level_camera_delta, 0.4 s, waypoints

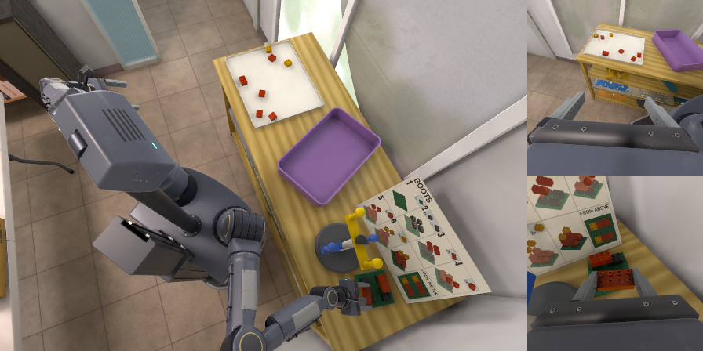R 397 1055 -64, 83 56 -2, -2 0 -100, 62. L -476 839 626, 67 62 41, 52 0 -85, 110. Base. Camera 1156, 2 94 35, 100 -2 0

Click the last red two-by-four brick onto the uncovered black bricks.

R515513526500477500490 L500500500500500500500 B501501500
